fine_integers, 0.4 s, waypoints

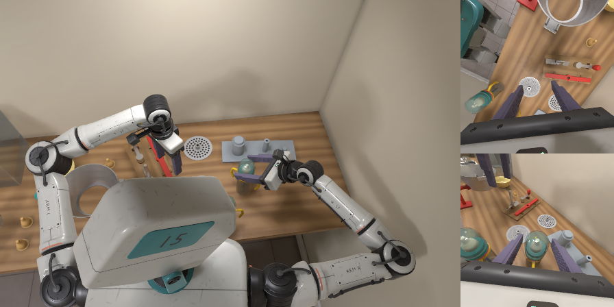R 471 -186 162, 43 67 -61, 84 -54 0, 76. L 447 62 221, 0 0 -100, 71 71 0, 75. Base. Camera -110 -105 1139, 54 -3 -84, 0 -100 3
47053,-18611,16198,-21883,-11950,-10714,7595,44721,6209,22101,-12041,-28992,26,7500,0,0,0

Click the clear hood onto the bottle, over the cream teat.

45559,-23422,25867,-21885,-11955,-10710,7595,44737,6208,22102,-12043,-28993,24,7500,-4,-5,-4
